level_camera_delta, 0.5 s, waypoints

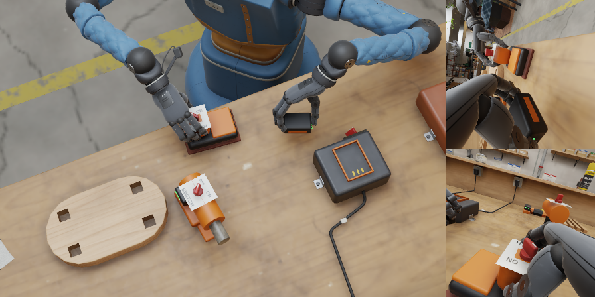R -152 1653 811, 47 88 -10, 27 -25 -93, 56, tips 17 10 124, 27 84 125, 6 82 125, -16 80 121. L 117 1654 811, 1 84 -55, 100 0 1, 69, tips 16 -8 124, 28 -93 126, 6 -93 124, -16 -88 121. Camera 1733, -5 91 41, 100 5 0

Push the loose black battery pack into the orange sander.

R500502500499500500485t503539491i498478497m500488498r500495499 L449490508500543500485t504462492i499517501m500516499r500499500
